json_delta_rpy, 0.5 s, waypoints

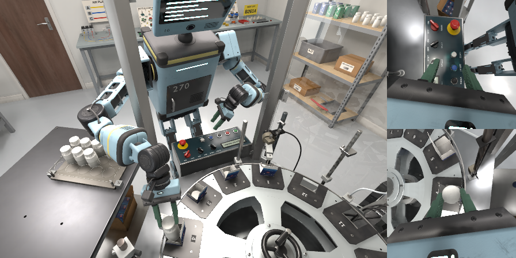R 673 -372 296, 52 -10 -85, -36 -93 -11, 40. L 279 55 232, -19 -52 -83, -94 35 -1, 56. Base. Camera 957 -418 904, -68 34 -65, 47 88 -2

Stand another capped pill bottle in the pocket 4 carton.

{"right": {"position": {"x": 6.1, "y": 5.6, "z": -49.0}, "rotation": {"roll": -0.6, "pitch": 1.3, "yaw": 0.4}, "grip": 0.28}, "left": {"position": {"x": -0.3, "y": -0.1, "z": 0.2}}, "base": {"forward": 0.1, "left": 0.0, "turn_left": 0.0}}
